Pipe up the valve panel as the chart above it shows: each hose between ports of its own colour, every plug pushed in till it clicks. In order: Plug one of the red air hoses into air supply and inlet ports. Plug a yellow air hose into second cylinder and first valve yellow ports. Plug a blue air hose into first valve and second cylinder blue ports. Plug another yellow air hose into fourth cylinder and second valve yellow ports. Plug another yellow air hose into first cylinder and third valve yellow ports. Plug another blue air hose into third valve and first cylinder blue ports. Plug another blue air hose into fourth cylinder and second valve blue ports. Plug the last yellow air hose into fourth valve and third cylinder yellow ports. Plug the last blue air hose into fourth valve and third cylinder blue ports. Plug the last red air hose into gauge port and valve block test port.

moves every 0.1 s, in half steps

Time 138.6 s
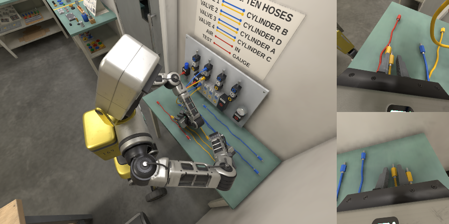C557 R583740303547562437420500440024e546662282 L505742395444561555570501571020e499667411

R500506500 L510506510
R500512500 L509506509
R500518500 L506510505
R500520500 L502510503
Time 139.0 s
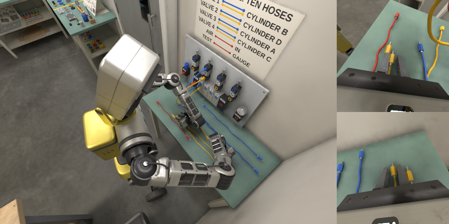C557 R583743303546562436419500441024e546663283 L506743396443561555570501571020e499667411

R500512500
L501506502
hold
hold
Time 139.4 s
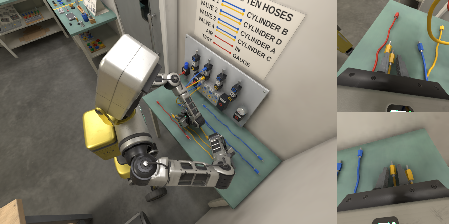C557 R583743303547562437419500441024e545664283 L506743396443561555570501571020e499668410

R500500500500500500475 L501504502500500497480
L501500502
L502492503
L506484508
